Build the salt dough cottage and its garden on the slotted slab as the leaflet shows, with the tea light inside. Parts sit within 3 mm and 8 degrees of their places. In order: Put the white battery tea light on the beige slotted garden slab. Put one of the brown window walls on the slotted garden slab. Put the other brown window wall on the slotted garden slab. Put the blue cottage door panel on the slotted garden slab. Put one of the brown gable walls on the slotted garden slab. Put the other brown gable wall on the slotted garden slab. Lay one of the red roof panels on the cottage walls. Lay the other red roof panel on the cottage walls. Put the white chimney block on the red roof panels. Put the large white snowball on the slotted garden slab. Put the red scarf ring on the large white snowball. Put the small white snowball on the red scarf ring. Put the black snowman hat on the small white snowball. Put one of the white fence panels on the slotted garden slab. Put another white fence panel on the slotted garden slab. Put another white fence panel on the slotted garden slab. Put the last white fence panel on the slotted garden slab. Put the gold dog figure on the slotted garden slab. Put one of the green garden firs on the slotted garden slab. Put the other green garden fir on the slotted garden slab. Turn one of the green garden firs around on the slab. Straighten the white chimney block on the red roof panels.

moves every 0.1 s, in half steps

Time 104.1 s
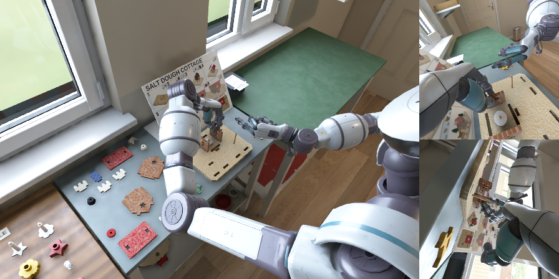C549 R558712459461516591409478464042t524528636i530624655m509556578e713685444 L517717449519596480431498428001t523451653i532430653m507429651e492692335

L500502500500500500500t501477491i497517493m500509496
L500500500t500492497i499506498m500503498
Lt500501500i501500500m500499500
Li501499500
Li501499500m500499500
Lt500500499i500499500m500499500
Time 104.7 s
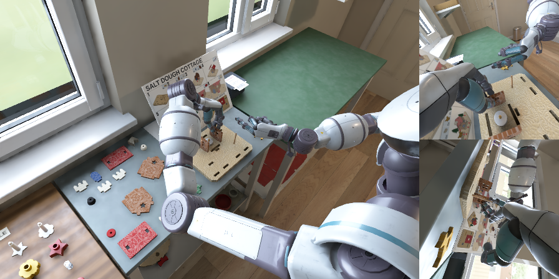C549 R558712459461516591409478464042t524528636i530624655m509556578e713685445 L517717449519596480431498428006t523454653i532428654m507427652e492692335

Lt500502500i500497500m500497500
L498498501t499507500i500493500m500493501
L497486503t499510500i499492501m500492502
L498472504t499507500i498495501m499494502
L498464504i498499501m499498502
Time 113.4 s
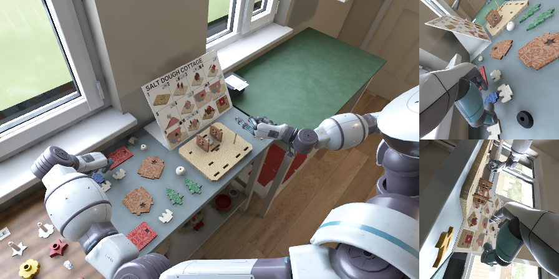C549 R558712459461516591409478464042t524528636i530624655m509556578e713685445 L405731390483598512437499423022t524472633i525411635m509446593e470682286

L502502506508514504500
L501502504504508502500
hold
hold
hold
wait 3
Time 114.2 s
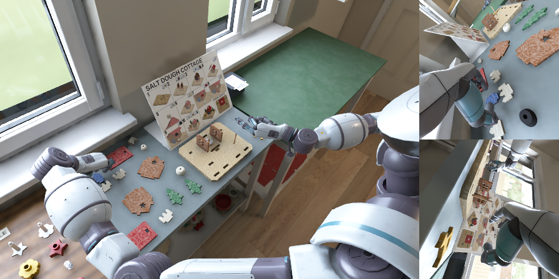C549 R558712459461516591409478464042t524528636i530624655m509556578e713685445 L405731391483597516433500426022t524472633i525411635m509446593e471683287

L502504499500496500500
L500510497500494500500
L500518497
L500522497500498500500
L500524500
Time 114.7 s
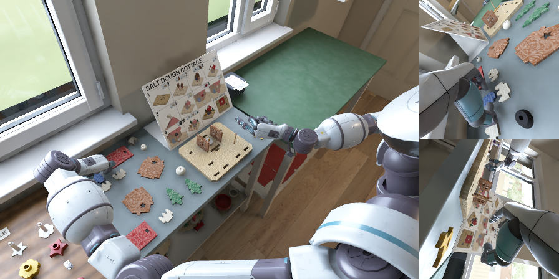C549 R558712459461516591409478464042t524528636i530624655m509556578e713685445 L405735391483597515435500424022t524472633i525411635m509446593e471684286

L500522500
L500516500
L500510500
hold
Li500500501
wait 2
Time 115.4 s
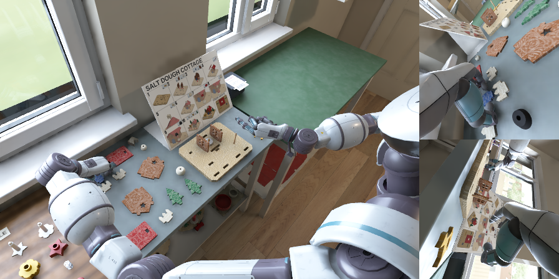C549 R558712459461516591409478464042t524528636i530624655m509556578e713685445 L405737391483597516435501424022t524472633i525412634m509446593e472685286

Lt500496500i500502501
Lt500495500i501504501
hold
Lt500497500i501504501
Li500504501
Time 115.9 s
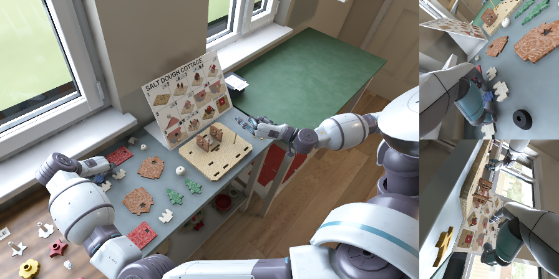C549 R558712459461516591409478464042t524528636i530624655m509556578e713685445 L405737391483597516435501424016t524467633i526416635m509446593e472685286

Li500504501
Lt500498500i500505501
Lt500497500i501505500
Lt500497500i501505500
L497508497t500500499i500501499m500500499
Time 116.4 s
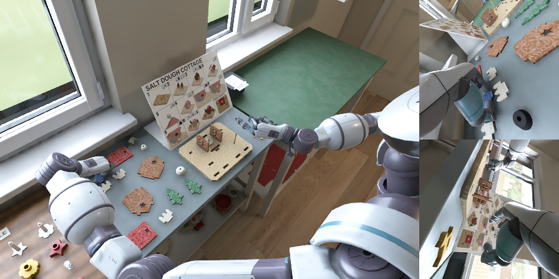C549 R558712459461516591409478464042t524528636i530624655m509556578e713685445 L405737391483597516435501424012t524465634i526420635m509446593e472685286

Lt500499498i500502499m500500497
Lm500501496
Lt500497499i500503500m500500496
Lm500500496
Lm500500497
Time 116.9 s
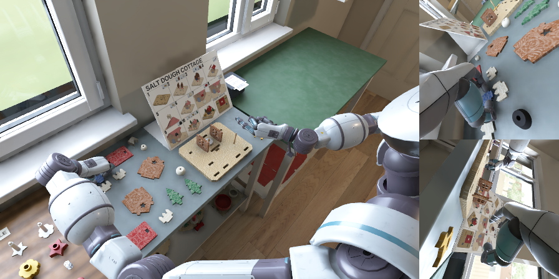C549 R558712459461516591409478464042t524528636i530624655m509556578e713685445 L405737391483597516435501424012t524465633i526420634m509446587e472685286

Lm500500497
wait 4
Rt500499501m500500501
Rt501493508i500501500m500497514
Rt501480516i500503499m498506545
Rt499470516i500504499m497546570
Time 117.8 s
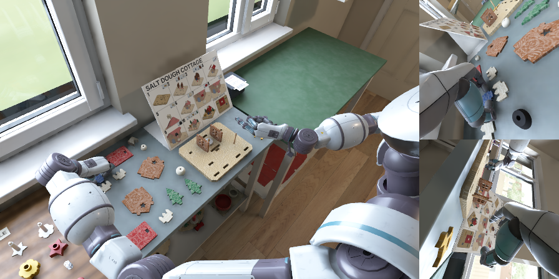C549 R558712459461516591409478464055t525515648i530626654m508554608e713685445 L405737391483597516435501424012t524465633i526420634m509446585e472685286

Rt494469508m497567560
Rt498479501m499567530
Rt499489499i500501500
Rt501495499m500517499
hold
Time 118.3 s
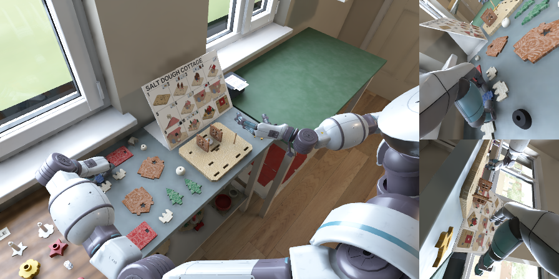C549 R558712459461516591409478464119t522487652i530630654m506629654e713685445 L405737391483597516435501424012t524465633i526420634m509446585e472685286

Rm500503500
hold
hold
R486492499494502500500t499508501i500497501m500496500 L499504498
R472480498487506500500t499511501i500494501m500492500 L499500498
R451462497479512502500t500513501i500491501m500490500 L499496498
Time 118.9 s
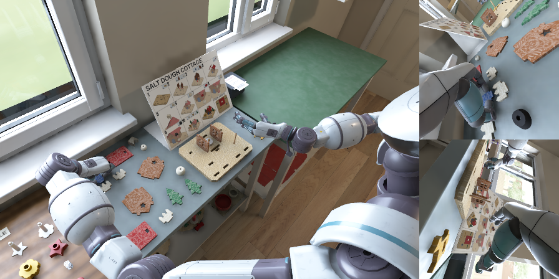C549 R556710459462518591409477466117t522491653i530628654m506628654e710687445 L405737391483597515435501424012t524465633i526420635m509446585e472685286

R436452496471516503500t500512500i500490500m500489500 L499492498
R428446495467518501500t500511500i500490500m500489500 L498486501t501497500i501504499m500499499
R428446492467518501500t500511500i500490500m500489500e384540524 L498482501t501498500i500503499m500499498
R432452487466516503500t500511500i500490500m500489500 L501476502
R436460483466516503500t500512500i500489500m500489500 L503476500
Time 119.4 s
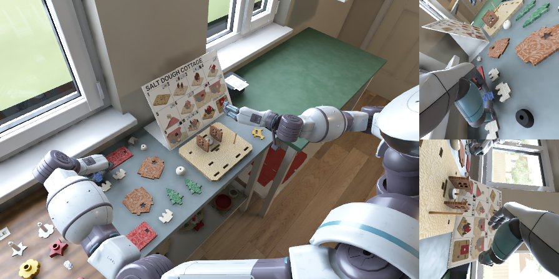C549 R538698457475544586406469489078t522511653i530610655m506609654e684698450 L405733391483597515435500424012t524465634i526421635m509445583e471684286

R442470481466518503500t500512500i500489500m500489500 L509482498503504503500
R447476477466518503500t500509500i500489500m500489500 L520488496504508507500
R448482473466518503500t500508500i500489500m500489500 L539490493509516514500
R451486470466518503500t500508500i500489500m500489500e392528486 L555484493514520520500
R456490469466518503500t500508500i500489500m500489500e396524483 L562484490515524524500t500496498i500503499
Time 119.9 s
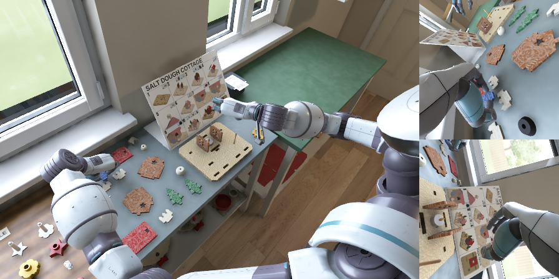C549 R525694451487568572407467514046t521525653i529593655m506592654e655707449 L412729390475594523428498430012t524465634i526421635m509445583e472687276

R459494467466518503500t500509500i500489500m500489500e403522477 L565482490515526524500m500500499
R460498465466518503500t500509500i500494500m500490500 L565484490515526524500t501495498i501504498m500500498
R462500467467518501500t500502500i500494500m500495500 L563486491517526523500i501505498m500500497e514508433
R462504464467518501500t500503500i500495500m500497500 L563486491515526521500t501494498
R462504464466518503500t500500499i500497500 L562484490514526522500i501506498m500499498
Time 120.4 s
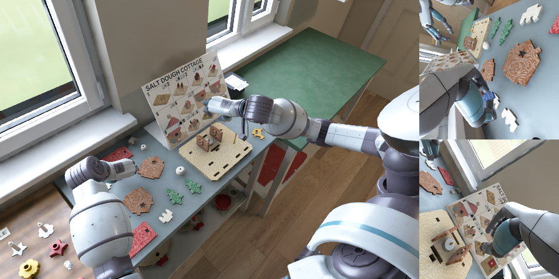C549 R516694442494586552411473536026t521534653i529582655m506580654e632713441 L426725389464584540417490445012t525465633i526421635m509445581e476690258

R462506464466518503500t500505499i500496499m500498500 L563486491515526524500
R464504467469518503500t500501500i500499500m500499500 L562484493517526523500
R463506466469518503500i500498499 L562484493517526523500m500500499
R463506466466518503500t500503499i500497499m500498499 L560486491515526524500
R465506464466518503500t500499500i500501500m499500500e441510458 L560486491515526524500
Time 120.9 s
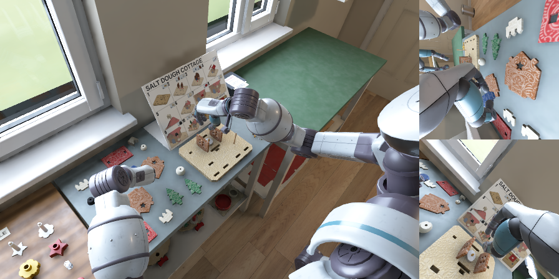C549 R506696431498598521420486558020t521537653i529577654m506578654e613717429 L444719387458567561410476464012t525465634i526421635m509444579e481692244

R465506464466518503500t500501500m500501500e451498476 L560486491514526522500
R464506467469518503500t500499501e460490489 L562486493514526522500
R464506467467518504500e466486494 L559486492517524523500
R464508467466518503500e471488493 L559488492517524523500
R464506467466518503500e472488492 L556488492514524522500
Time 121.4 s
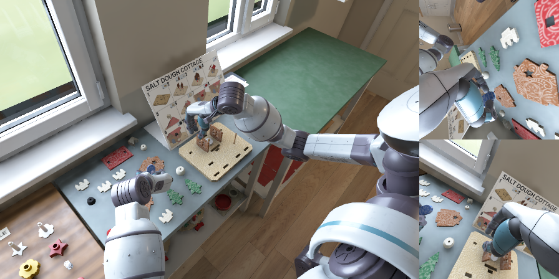C549 R496698420497600491431505572021t522537653i529579655m506579654e603715425 L459715385461549578410461480012t525465634i526421635m509444579e485691233

R463506468466516503500e474488493 L545490494510520518500
R463506468466516503500e478490495 L529492497507514512500
R463506468466518503500e479492494 L514498498
R463504468467518504500e481492493 Lt500496499i500504499
R463502471467518504500e482494494 Lt500497499i500503499m500500502
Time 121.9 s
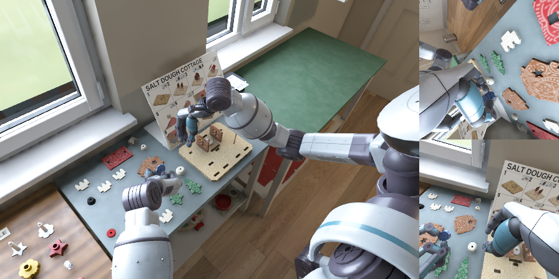C549 R488699412492593464441524577021t522537653i529579655m506579654e597713424 L466713385465540584413453486012t525465634i526421635m509444579e486691229

R460500471466518503500e483494496 Lm500501503
R458498472466518503500e483492496 Lm500501503
R458498472467518504500e486492496 Lm500501502
R461500473467518504500e489494496
R461502473469516503500e493496498 L500500500
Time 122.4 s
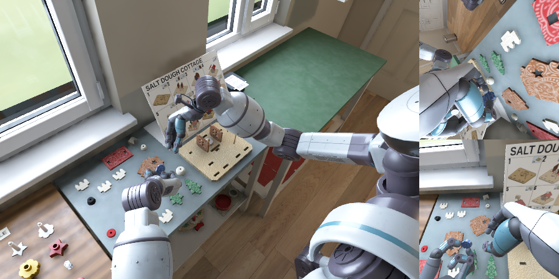C549 R476698402481577439453548574021t522537653i529579655m506579654e592711423 L466713385465541584413453486012t525465634i526421635m509445582e486691229

R464510467474512503500e496494501
R470518465484508503500e502496506
R481522469491506502500e506498508
R492518478e506498508
R497512490e505500506
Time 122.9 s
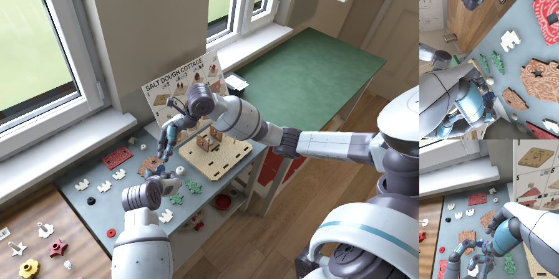C549 R469701394475567430458557570021t522537653i529579655m506579654e592709424 L466713385465541584413453486012t525465634i526421635m509445582e486691229

hold
hold
hold
Lm499503499
hold
hold
